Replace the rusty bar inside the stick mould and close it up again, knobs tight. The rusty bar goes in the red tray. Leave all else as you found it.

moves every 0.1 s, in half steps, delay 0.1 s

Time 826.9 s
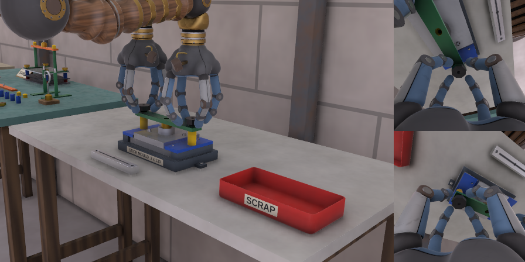C516 R495571526500600500464500593050t500465679i535500679m500535679r465500679e429506445 L461571561500600500448500415050t500535679i534500678m500465678r465500679e358501542

R498500499500594500500 L498500499500594500500
R498502499500594500500 L498500499500594500500
R498500499500594500500 L498500499500594500500e499496522
R498500499501592498500 L498500499500592500500
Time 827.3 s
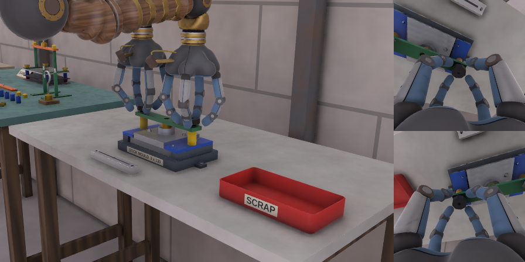C516 R495571526500600500535500594050t500465679i535500679m500535679r465500679e429506445 L460571561500600500404500471050t500535679i534500678m500465678r465500679e357501544

R498500499501592498500 L497500500500592500500
R498500499500594500500 L498500499500594500500
R498500499500594500500 L500500500500594500500
R498500499500594500500 L500500500500594500500
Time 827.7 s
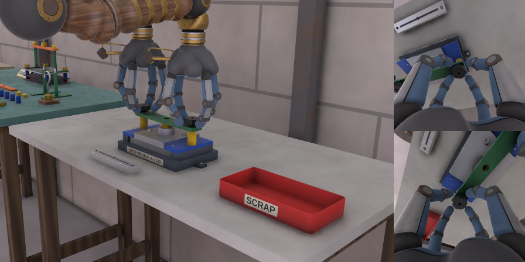C516 R494571526501600500584500555050t500465679i535500679m500535679r465500679e428506446 L460571561500600500406500533050t500535679i534500678m500465678r465500679e357500549

R498500499502594501500 L498500499500594500500
R498500499503594500500 L497500498500594500500e497492528
R498500499501594498500 L498500499500594500500
R498500499500594500500 L498500499500594500500
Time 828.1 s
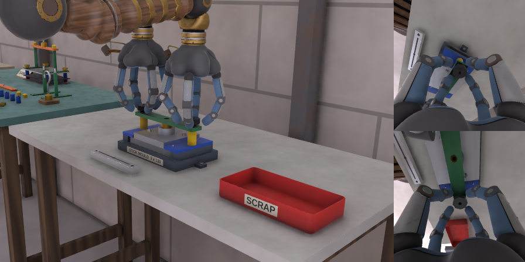C516 R495571526500600500597500476050t500465679i535500679m500535679r465500679e428506446 L460571561500600500460500592050t500535679i534500678m500465678r465500679e357499553

R498502499500594500500 L498502499500594500500
R498502499500594500500 L497500500500592500500
R498500499500594500500 L498500499498592499500e501484540
R498500499500576500500t500505500i495500500m500495500r505500500 L498500499498576499500t500495500i496500501m500504501r504500501
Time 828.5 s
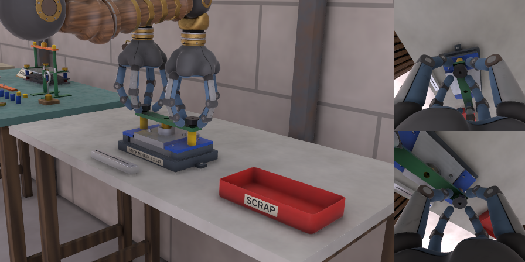C516 R495571526500600500557500418050t500465679i535500679m500535679r465500679e427506446 L460571561500600500531500595050t500535679i534500678m500465678r465500679e357497560

R498500499501540498500t500511500i489500500m500490500r511500500 L497500500500540500500t500489500i490500501m500510501r510500501
Rt500512500i488500500m500488500r513500500 L498500499500512500500t500487500i488500500m500512500r512500500
Rt500512500i487500500m500488500r513500500 L498500499500500500500t500487499i486500499m500514499r514500499
R498500499500478500500t500502499i498500499m500494500r503500499 L498500499500478500500t500497498i496500498m500504498r505500497
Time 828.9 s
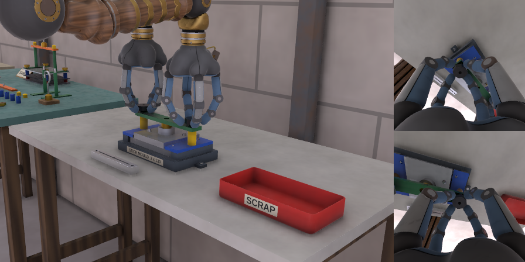C516 R495571526501600500524500403033t500474680i527500680m500527679r474500680e427506446 L460571561500600500563500578034t500527680i527500680m500473680r472500680e357495565

R498502499499440502500t500506495i491500494m500493495r508500494 L497502498500440500500t500492494i491500494m500511493r513500492
R497504498499414502500t500512492i483499489m501485490r516500489e511500495 L497502498500414500500t500487491i483499489m499518488r520501488
R497502498500406500500t500516491i478499487m501480487r521501487 L498500499500406500500t500486492i481499489m498520488r522501488
R497498498500406500500t500514493i479498489m501480489r520501490 L498498499500404500500i482498490r521502489
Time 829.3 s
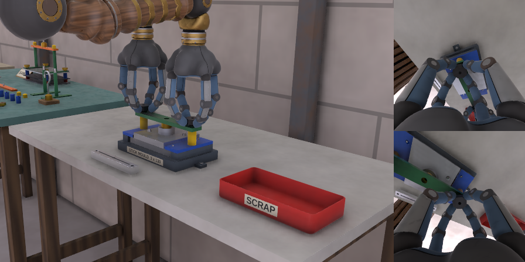C516 R495571526500600500559500419030t500476679i526501679m499525679r476499679e428506446 L461571561500600500528500596031t500525679i524501678m502475679r474499679e356497560

R497498498500406500500m502481490r519501490 L498498499500406500500m497519490
R498498499500406500500 L498498499500406500500r520503489
R498498499500406500500i479497489 L497498500502406501500
R497498500500404500500 L497498500502406501500
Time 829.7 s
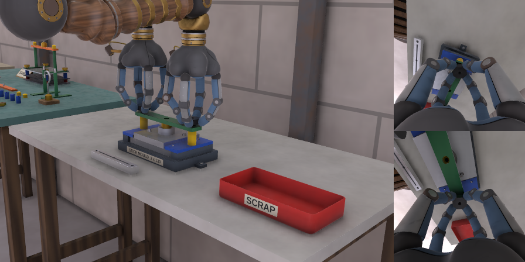C516 R495571526500600500598500479029t500476678i525501679m499525678r476500678e428506446 L461571561500600499457501590030t500525678i524501678m502475678r474499679e357499553

R496498499500404500500 L497498500500406500500
R496498499498406499500 L497498500501406498500
R496498499498406499500 L497498500500406500500m496519489r520504489
R496498499500406500500 L497498500500406500500
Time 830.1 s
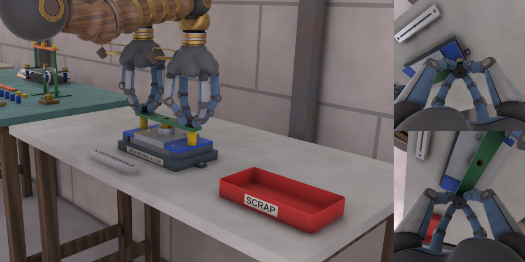C516 R495571526500600500587500549029t500476678i525501679m499525678r476500678e428506445 L461571561500600500408500539030t500524678i524500678m502475678r474499679e357501548

R496498499500406500500 L496498499502406501500e503500492
R496498499500406500500 L494496501502406501500
R496498499500406500500 L494498501500406500500
R496498499500406500500 L494498501500406500500
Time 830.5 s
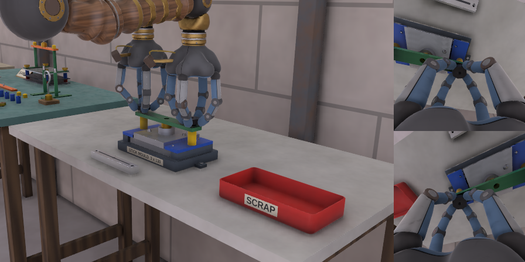C516 R495571526500600500532500595029t500476678i525501679m499525678r476500678e429506445 L461571561500600500405500468030t500524678i524500678m501474678r474499679e358501545

R496498499498406499500 L494496501500406500500
R496498499498406499500i480496489m503480489 L494498501500404500500i482498490m495520489r520505489
R494498498500406500500 L494498501500404500500
R494498498500406500500 L493498500500406500500
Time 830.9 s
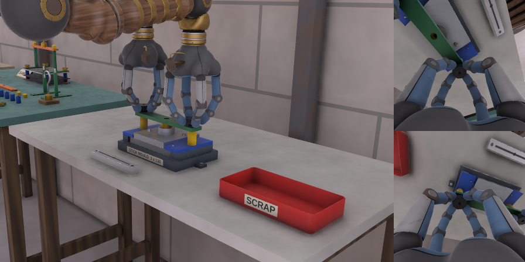C516 R495571526501600500461500592029t500476679i525501678m499525678r476500679e429506445 L461571561500600500451500413030t500524678i524500678m502475678r474499678e358502542

R494498498500404500500 L493498500502406501500
R494498498500404500500e511498495 L493498500502406501500
R495498496500406500500 L493498500500406500500
R495498496500406500500 L494498498500406500500i482497490m495519490r519505490
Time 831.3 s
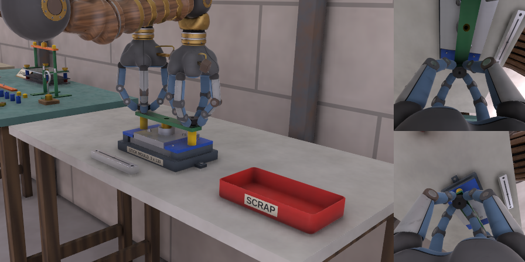C516 R495571526500600500410500543029t500476679i525500678m499525678r476499679e430506444 L461571561500600500521500402030t500525678i524500678m501475678r474500678e359502539

R495498496498406499500 L494498498500406500500
R497498498498406499500 L494498498499406502500
R497498498500408500500t500512494i483497492m503484492r516502492 L494498498499408502500t500488494i485497492m497515492r517504491
R497498498500438500500t500505498i493499497m501493497r507501497 L495498496500438500500t500495498i494499497m499506497r507501497
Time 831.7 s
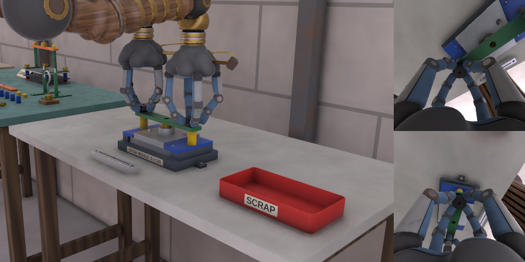C516 R495571526501600500404501472029t500475679i525500678m499524678r476499679e431506444 L461571562500600500581500441030t500525678i524501678m500476678r474501679e359502537

R497498498500474500500t500499500i500500499m499500500r499500500 L496498495500474500500t500500499i501500500m501500500r500499500
Rt500499500i501500500m500501500r499500500 L496498495t500501500i501500500m500499500r499500500
Rt500499500i501500500m500502500r498500500 Lt500501500i501499500m500498500r498500500
Rt500499499i502500499m500502499r498500499 Lt500501500i501499500m500497500r498500500
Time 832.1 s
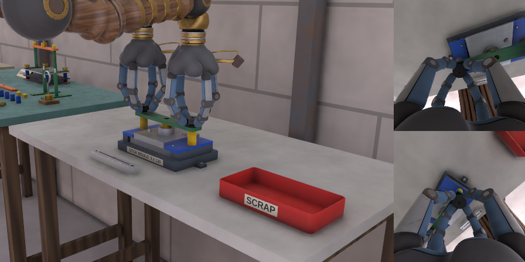C516 R495571526501600500416501445033t500473680i527500679m499526679r474499679e431506443 L461571561500600500595499467033t500528679i526501679m501475678r473500679e359502537

Rt500496499i504500499m500504499r495500499 Lt500504499i504499499m500495500r496500500
Rt500492499i508500500m501508500r492501500 Lt500507499i508499499m500493500r494500500
Ri506500501 Lt500506500i508499500m500494501
Rt500496500 Li505500501r496500500
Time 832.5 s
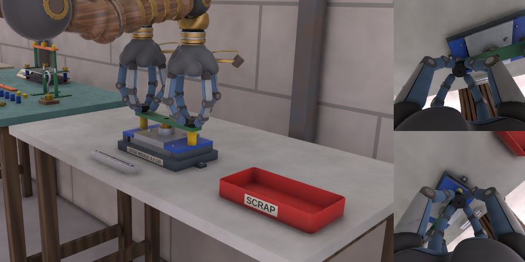C516 R495571526500600500416501446042t500469679i531500678m499530678r470499678e431506443 L460571561500600499594500467042t500532678i530500678m501470678r469500679e359502536

R498500499500502500500 L498500499500502500500i501500501
R498500499500532500500 L498500499500532500500m499499500
R498500499500570500500t500501500 L498500499501570498500e498498513
R497500500500590500500 L498500499501590498500
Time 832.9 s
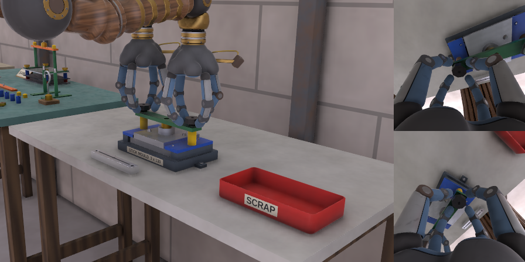C516 R495571526500600500411500455050t500465679i534500679m500534678r465500679e431506443 L460571561500600499590500457049t500535679i535500679m500466679r465500679e359502537

R497500500500594500500 L499500502500594500500m500499500
R498502499500594500500 L498500499500594500500
R498502499500594500500 L498500499500594500500
R498500499500594500500 L498500499500594500500
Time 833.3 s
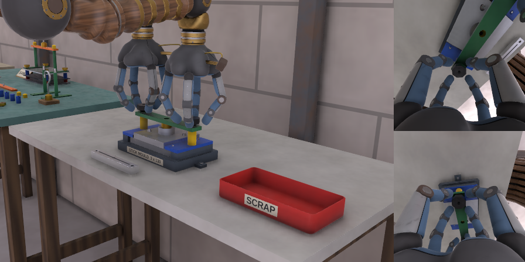C516 R495571526500600500403500524049t500466679i534500679m500535678r465500679e430505444 L461571561500600500541500409050t500535679i535500679m500465679r465500679e359502539

R498498499500594500500 L497500500500594500500
R498500499500594500500 L498500499500594500500
R497500500500594500500 L498500499500594500500
R498500499500594500500 L498500499500594500500
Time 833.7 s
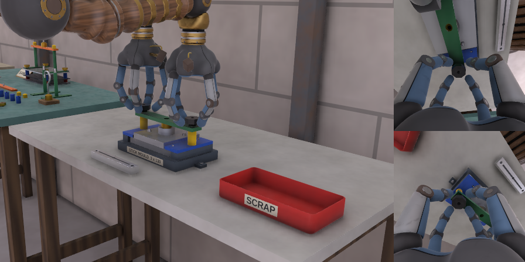C516 R495571526500600500443500582049t500466679i534500679m500535678r465500679e429505445 L461570561500600500470500405051t500535679i535500679m500465679r465500679e358501541

R498500499500594500500 L498500499500594500500e499498519
R498500499500594500500 L498500499500594500500
R498500499501592498500 L497500500500594500500
R500500500501594498500 L498500499500594500500
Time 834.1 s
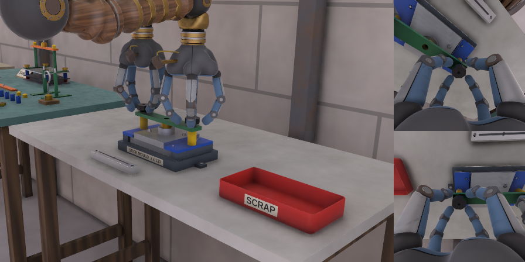C516 R494571526500600500512500599049t500466679i534500679m500535678r465500679e429506445 L461571561500600500414500449051t500535679i535500679m500465679r465500679e358501544

R498500499500594500500 L498500499500594500500
R498500499500594500500 L500500500500592500500
R498500499500594500500 L498502499500592500500
R498500499500594500500 L498502499500594500500e498494523
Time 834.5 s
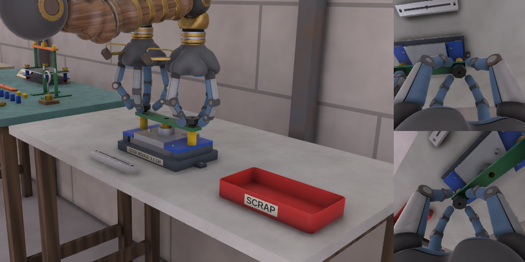C516 R494571526500600500575500566049t500466679i534500679m500535678r465500679e428506446 L461570561500600500402500519051t500535679i535500679m500465679r465500679e357501547

R498500499503594500500 L498500499500594500500
R498500499501594498500 L497498500500594500500
R498500499500592500500 L497500498500594500500
R498500499500594500500 L498500499500594500500
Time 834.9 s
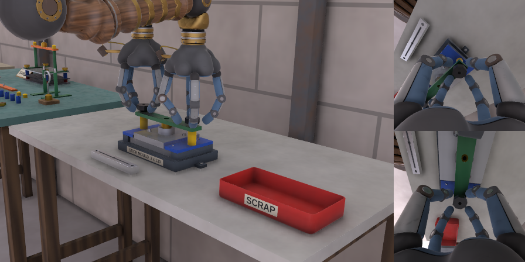C516 R495571526500600500600500499049t500466679i534500679m500535678r465500679e428506446 L460570561500600500439500580051t500535679i535500679m500465679r465500679e357499551

R498502499500594500500 L500500500500594500500
R498502499501594498500 L498500499500594500500e500488534
R498500499501594498500 L498500499500594500500
R497500500502594501500 L498500499500594500500
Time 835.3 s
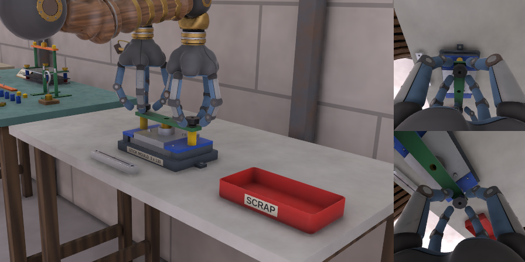C516 R495571526500600500574499433049t500466679i534500679m500535678r465500679e427506446 L461570561500600500508500600051t500535679i535500679m500465679r465500679e357498557

R497500500502582501500t500503500i496500500m500497500r504500500 L498500499498582499500t500496500i496500500m500504500r504500500
R498500499500548500500t500509500i490500500m500492500r510500500 L498500499498546499500t500491500i490500500m500509500r509500500
Rt500511501i487500500m500489501r512500500 L497500500500514500500t500488500i487500500m500512500r512500500
Rt500511500i487500499m500489500r513500499 Lt500488500i487500500m500512500r512500500
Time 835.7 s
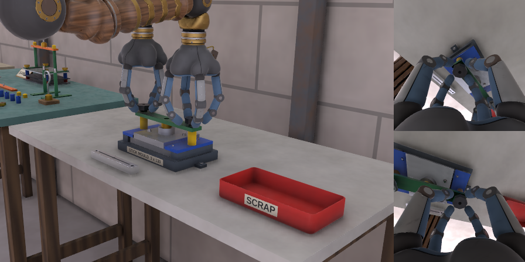C516 R495571526500600500526500403043t500469679i531500679m500532679r469500679e427506447 L461570561500600500560500580043t500531679i531500679m500469679r469500679e356495564

R498500499500484500500t500501500i500500499m500491500r508500500 L498502499500486500500t500498499i494500499m500510499r502500499
R497502498500448500500t500505496i490500494m500493495r507500495 L498502496500448500500t500494496i490500494m500508495r510500494
R497504498500418500500t500511493i482499490m501486491r515501491e506500495 L498504496500416500500t500488492i483500489m500516489r518501489
R500502500500406500500t500515491i474498486m501480487r520502487 L498502499500406500500t500484491i478499487m500519488r523500487
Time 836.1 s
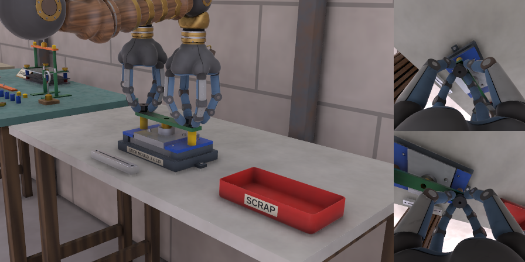C516 R494570526500600500542500409033t500474680i529501680m499526681r475499680e427506447 L461570561500600500547500588033t500528680i525501681m500475680r472500680e356496562

R498500499500404500500t500513493 L498500499500404500500i479500488r521500488
R498500499500406500500i476497488m503480489r520503489 L498500499500404500500r521501489
R498498499500406500500i477496488m504480489 L498500499500406500500t500486493
R498498499500406500500 L498500499500406500500
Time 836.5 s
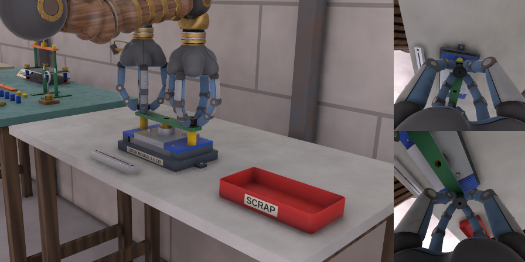C516 R495571526500600500592500460031t500476678i526502679m498526678r476498679e428506446 L461571561500600500476500597032t500526678i525500679m500475678r474500679e357499554

R497498500500406500500 L498500499500406500500
R497498500500406500500 L498500499500406500500
R497498500500406500500 L497500500500406500500
R497498500500404500500i477495488m505480489r520504489 L496500499500406500500e503502490
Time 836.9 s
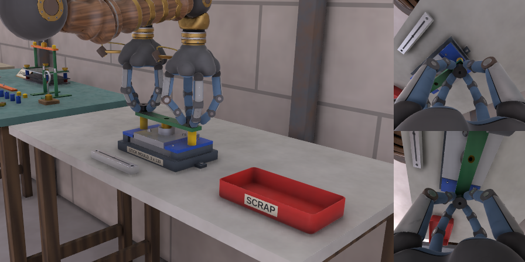C516 R495571526500600500598500522031t500476678i526502679m498526678r476499679e428506446 L461571561500600500423500564032t500526678i525500679m500475678r474500679e357500549

R496498499500404500500 L496500499500406500500
R494498501498406499500 L496500499500406500500
R494498501498406499500 L496500499500406500500
R496498499500406500500 L496500499500406500500
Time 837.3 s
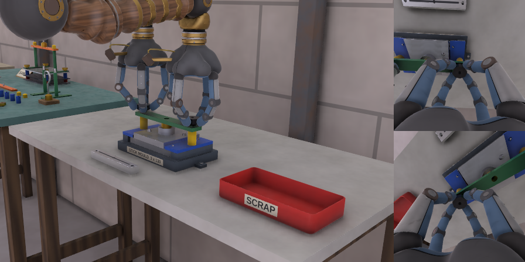C516 R495571526500600500551500586031t500476678i526501679m499526678r476499679e429506445 L461571561500600500401500488032t500526678i525499679m500475679r474500679e358501545

R496498499500406500500i477495488m506480489r520505489 L496500499500406500500i480502488m500519489r521502489
R493498500500406500500 L496500499500406500500
R493498500500406500500 L496500499500404500500
R494500498498406499500e511500495 L494498498500404500500
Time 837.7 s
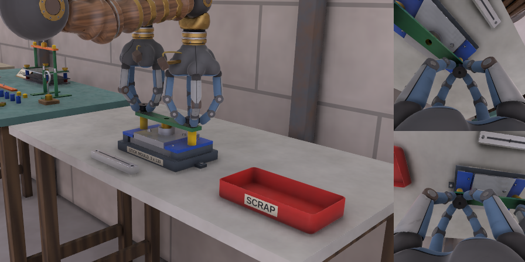C516 R495571526500600500490500599031t500476678i526501679m499526678r476500679e429506445 L461571561500600500427500431032t500526678i525499679m500475678r474500679e358501542

R494500498498404499500 L494498498500406500500
R494498498499404502500 L494500498500406500500
R494498498499406502500 L494500498500406500500i479502489m498519490r520503490
R494500498500406500500 L494498498500406500500
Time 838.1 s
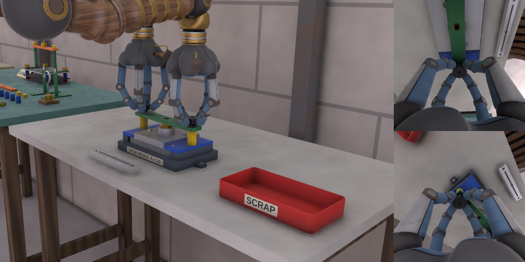C516 R495571526500600500420500560031t500475678i526500679m501525678r476501678e431506444 L461571561500600500501500400032t500526678i525500679m501475678r474500678e359502540

R495500496500406500500 L494498498500406500500
R495498496500406500500m503481490r519502490 L495498496500406500500
R495498496500406500500 L495498496500406500500
R495500496500406500500t500512494i478497489m502482491r518502490 L495498496500408500500t500487493m499517491r519502490
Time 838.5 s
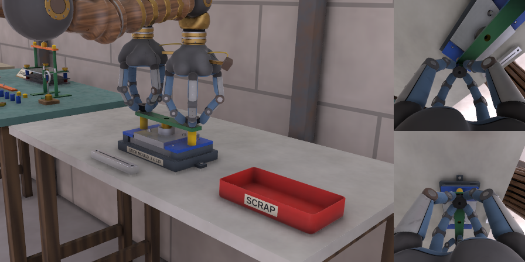C516 R495571526500600500400500492031t500475678i526500679m502525678r476501678e431506444 L461570561500600500568500426031t500526679i525500679m500475678r474500678e359502538

R495500496500430500500t500506497i489498495m501491496r509501496 L495498496500430500500t500493497i490501495m499508496r509501496
R497498498500468500500t500500499i500500501m500501500r500501500 L497500498500466500500t500499500i500499500m500499500r500499500
R497500498500492500500t500499500i501500500r499501500 Lt500501500i501500500r499500500
R497500498500498500500t500499500i501500500m500502500r499501500 L497500498i501500500m500498500r499500500
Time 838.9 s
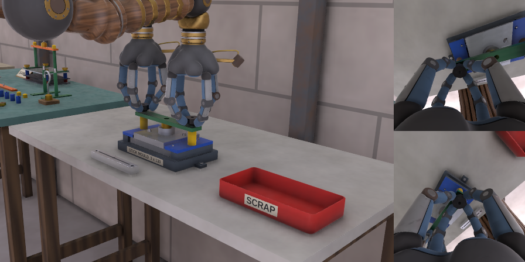C516 R495570526500600500417500444032t500474679i527500680m501526678r475500679e431506443 L461570561501600500595499469033t500527679i526500679m500474678r473500679e359502536

Rt500499500i502500499m500502500r498500500 L497500498t500502499i501500499r498500499
Rt500498499i503500499m500504500r497500499 Lt500503499i502500499m500497499r497500499
Rt500493499i507500499m499507500r492500499 Lt500507499i507500499m500493500r493500500
Rt500492500i506500500r493499500 Lt500505501i508500500
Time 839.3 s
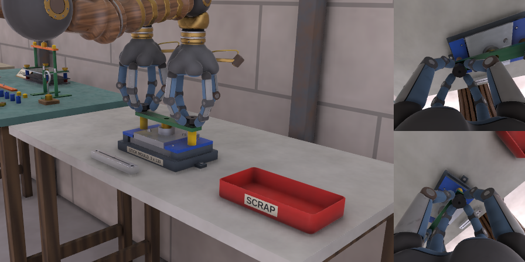C516 R494570526500600500417500444037t500471679i529500679m501528678r473501679e431506443 L461570561500600500595500468038t500530678i529500679m501472678r471500678e359502536

Rt500495501i504500500m499504501r494499501 Lt500503501i505500500
R498500499500526500500t500499501 L498500499500524500500e502498511
R498500499500564500500 L498500499500564500500i499500500
R498500499500588500500t500501500 L498500499500588500500
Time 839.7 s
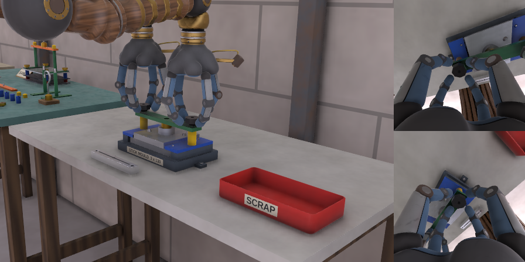C516 R495570526500600500413500451050t500464679i535500679m500534679r466500679e431506443 L461570561500600500592500461050t500535679i535500679m501466678r466500679e359502537

R498500499500594500500 L498500499500594500500
R498500499500594500500 L500500500500594500500
R498500499500594500500 L500500500500594500500
R500500500500594500500 L497500500500594500500
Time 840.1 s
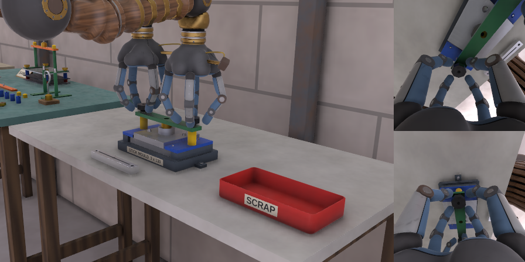C516 R494570526500600500402500518050t500465679i535500679m500534679r465500679e430506444 L461570561500600500545500411050t500535679i535500679m501466678r465500679e359502539

R500500500500594500500 L497500498500594500500
R498500499500594500500 L498500499500594500500
R497502500500594500500 L498500499500594500500
R498500499500594500500 L498502499500594500500e497498518
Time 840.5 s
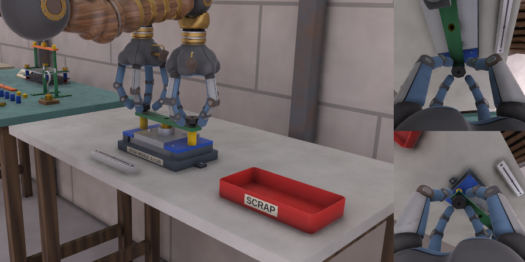C516 R495570526500600500439500579050t500465679i535500679m500534679r465500679e429506445 L461570561500600500475500403050t500535679i535500679m501466678r465500679e358502541

R498500499500594500500 L498502499500594500500
R498500499500594500500 L497500500500594500500
R497500500500594500500 L498500499500594500500
R498500499500594500500 L498500499500594500500
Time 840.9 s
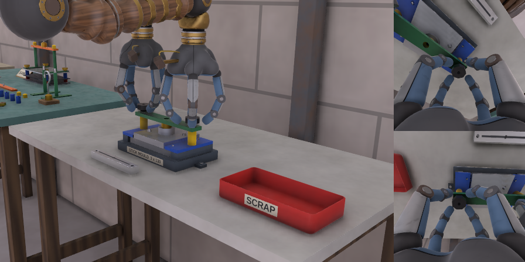C516 R494570526500600500507500600050t500465679i535500679m500534679r465500679e429506445 L460570561500600500417500445050t500535679i535500679m501466678r465500679e358501544

R498500499500592500500 L498500499500592500500
R500500500500594500500 L498500499500592500500
R498500499500594500500 L498500499500594500500
R498500499501594498500 L498500499500594500500e500492524
